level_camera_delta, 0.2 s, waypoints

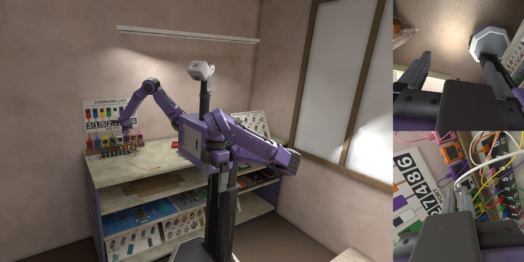R -513 557 1702, -18 64 75, 11 77 -63, 11. L 71 404 714, 0 100 0, -51 0 86, 94. Base. Camera 753, 1 30 95, 100 -4 0

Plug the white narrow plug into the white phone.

R489502509503468472489 L500500501 B500500500
